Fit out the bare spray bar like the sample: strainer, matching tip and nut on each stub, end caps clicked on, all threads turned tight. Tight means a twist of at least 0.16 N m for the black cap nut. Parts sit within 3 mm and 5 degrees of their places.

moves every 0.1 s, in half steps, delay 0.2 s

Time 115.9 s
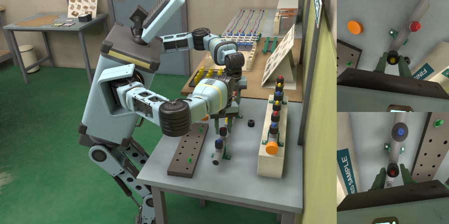C530 R544690532500600499403500475039e496632471 L566689591500600499600500498030e536630663

R500500500498388500500e502498502
R500500500498388500500
R500500500500388502500
R500500500500388502500e502500502
R500500500500388500500
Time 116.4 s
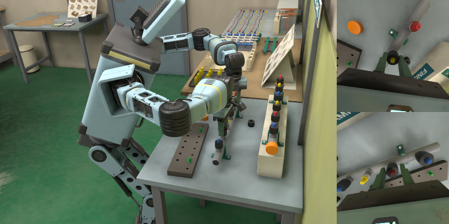C530 R544689532501600499474500404039e496633471 L566689591500600499600500498030e536630663

R500500500500394500500
R500500498500422500500
R500500500500452500484
R500500500498478500500e504494504
hold
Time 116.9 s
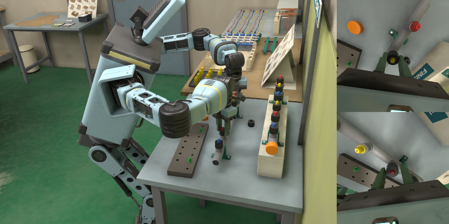C530 R544689532501600500558499419039e496633471 L566689591500600499600500498030e536630663

hold
R502500500500504500500
R502500500500512500492
R502500500500528498500 L498504500500510500500
R502500500500564498500 L498504500500550500500
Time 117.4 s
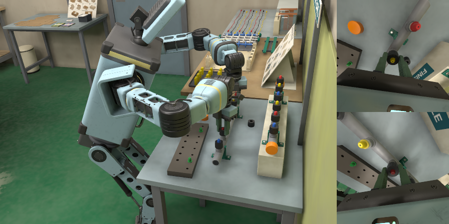C530 R543689532500600499562499421030e496633471 L566689591500600499600500498030e536630663

R502500498500596500500e500496500 L498504500500592500500e500502502
R502500498500610498500 L498504500500612500500
R502500498500614498500 L498504500502618500500
R502500498500614498500e498498498 L500504502502618500500
R502500496500614498500 L500504502500618500500e500502504
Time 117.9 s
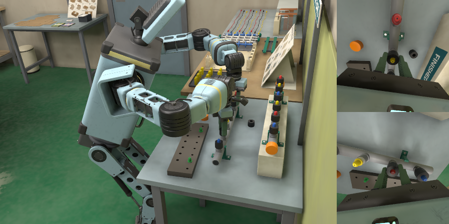C530 R543689532500600500492500400030e496633471 L565690591500600499576499435030e537632663

R502500496500614498500 L500504502500618500500
R502500496500614498500 L500504502502616500500
R502500496500614498500e496496496 L500504502502618500500
R502500494500614498500 L500504502502618500500e500504502
R500500494500614498500 L500504500502616500500
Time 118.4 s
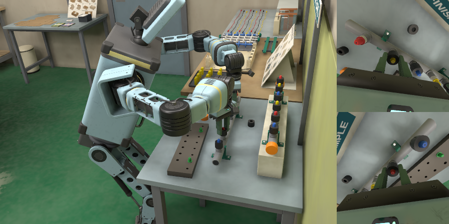C530 R544690532500600500409500459030e497632471 L565690592500600499476499403030e537633664

R500500494500614498500 L500504500502618500500
R500500494500614498500 L500504500502618498500e500502500
R498500494498614498500 L500504500502618498500
R498500494498614500500 L500504500502616498500
R498500496498614500500e498496500 L500504500502618498500e500500502
